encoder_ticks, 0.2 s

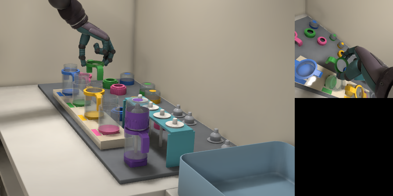R joints -6 21 8 97 -26 27 34, 599 112 967, 1 0 -100, 100 -1 1, 54, tips 15 9 125, 24 78 125, 6 79 125, -10 40 64, -21 40 57. Torso joints 598. Base. Camera 102 -1340 1315, 41 87 -29, 91 -41 4
1976,2289,2144,3157,1753,2356,2429,54,15,9,125,24,78,125,6,79,125,-10,40,64,-21,40,57,598,0,0,2048

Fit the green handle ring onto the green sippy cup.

2025,2207,2165,3248,1795,2345,2372,39,16,24,124,23,70,125,6,70,124,-10,40,61,-21,39,56,598,0,0,2048
